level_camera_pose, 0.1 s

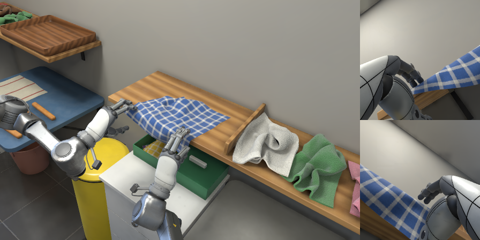R 52 589 659, 54 -4 84, -2 -100 -3, 91, tips 10 -3 134, 26 104 135, 7 104 135, -11 43 71. L -135 585 774, 62 34 71, -22 94 -26, 66, tips 12 -10 134, 26 -92 135, 7 -92 135, -11 -43 71. Base. Camera 1637, 4 60 80, 100 -7 0
R513647415554496584498400497091t500500500i500500500m500500500r500500500 L466646443562534571478594474066t500500500i500500500m500500500r500500500 B500500500

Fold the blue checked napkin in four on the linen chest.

R512648415554488583493401490090t500500499 L466646443562534571478594474065i499502500m500501500
